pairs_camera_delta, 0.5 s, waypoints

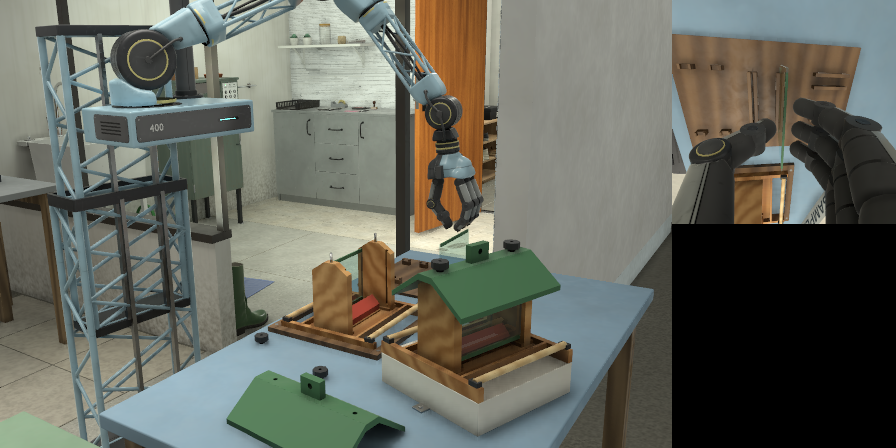R 307 -10 1767, 14 97 20, 81 0 -58, 18, tips 0 -22 176, 30 19 178, 0 19 178, -30 19 178. Base. Camera 609, -3 -97 -25

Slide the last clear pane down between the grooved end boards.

position x=+14 y=+3 z=+11 rotation rx=-0.5 ry=-0.3 rz=+1.3 grip=+1 thumb thumb_x=+0 thumb_y=+0 thumb_z=+0 index index_x=+0 index_y=+0 index_z=+0 middle middle_x=+0 middle_y=+0 middle_z=+0 ring ring_x=+0 ring_y=+0 ring_z=+0 | base forward=+0 left=+0 turn_left=+0.0
